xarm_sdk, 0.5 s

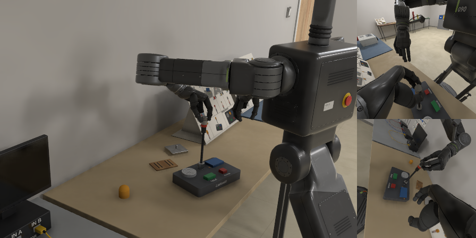R 320 -100 223, 0 0 -100, 39 92 0, 40, tips 15 19 124, 24 74 125, 6 74 126, -10 40 66, -21 39 59. L 354 102 249, -54 6 -84, 12 99 0, 18, tips 19 -29 125, 24 -62 125, 6 -62 124, -9 -42 56, -22 -41 51. Base. Camera -694 1148 799, 70 -62 -35, -65 -76 5
right.set_servo_cartesian([320.0, -99.6, 223.0, -180.0, 0.2, 156.8])
right.set_gripper_position(357)
right.move_thumb(15.0, 18.8, 124.1)
right.move_index(24.1, 74.2, 125.2)
right.move_middle(5.8, 74.0, 125.5)
right.move_ring(-9.7, 40.4, 65.9)
right.move_little(-21.3, 38.7, 59.5)
left.set_servo_cartesian([353.8, 102.2, 248.9, -179.8, -32.9, 172.8])
left.set_gripper_position(157)
left.move_thumb(18.7, -29.1, 124.5)
left.move_index(23.9, -61.8, 125.5)
left.move_middle(5.8, -61.8, 124.2)
left.move_ring(-9.4, -41.9, 56.0)
left.move_little(-22.4, -41.0, 50.7)
base.move(0.0, 0.0, 0.0)

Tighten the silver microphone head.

right.set_servo_cartesian([320.2, -99.6, 222.9, -179.9, 0.2, 156.8])
right.set_gripper_position(359)
right.move_thumb(14.8, 18.1, 124.1)
right.move_index(24.1, 74.3, 125.2)
right.move_middle(5.8, 74.1, 125.5)
right.move_ring(-9.7, 40.4, 65.3)
right.move_little(-20.6, 38.7, 58.9)
left.set_servo_cartesian([353.4, 104.3, 250.0, -180.4, -33.1, 193.7])
left.set_gripper_position(311)
left.move_thumb(15.4, -21.6, 124.5)
left.move_index(23.9, -71.1, 125.2)
left.move_middle(5.8, -72.0, 125.3)
left.move_ring(-9.4, -40.9, 62.0)
left.move_little(-21.1, -39.6, 57.4)
